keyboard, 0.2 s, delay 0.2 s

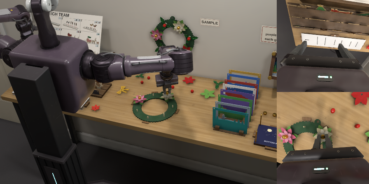R 21 1188 1552, -3 97 24, 100 0 10, 14. L -699 1033 1758, 0 100 0, 92 0 -39, 110. Base. Camera 1242, -7 60 80, 99 11 0

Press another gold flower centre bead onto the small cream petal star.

R> f4 x14
